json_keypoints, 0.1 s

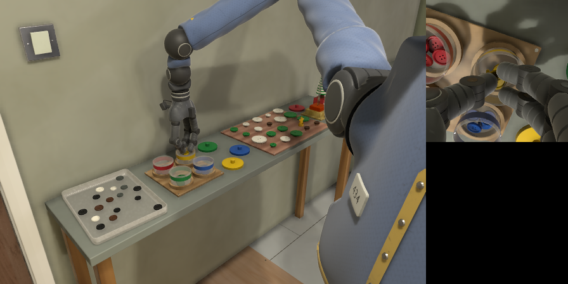R 457 -700 72, 0 0 -100, -58 -81 0, 0, tips 0 -11 177, 15 9 177, -15 13 178. Base. Camera 387 376 612, -2 -90 -44, -100 4 -3
{"arm": {"points": [457.6, -699.8, 191.5, 463.2, -692.3, 71.5, 451.6, -708.5, 71.6], "thumb": [0.0, -11.3, 176.8], "index": [15.2, 8.9, 177.4], "middle": [-15.2, 12.8, 178.2]}, "base": [0.0, 0.0, 0.000]}

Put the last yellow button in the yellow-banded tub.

{"arm": {"points": [457.2, -698.8, 192.1, 466.8, -686.0, 72.0, 447.1, -713.5, 72.2], "thumb": [0.0, -19.9, 176.7], "index": [15.2, 18.1, 178.5], "middle": [-15.2, 18.3, 178.1]}}
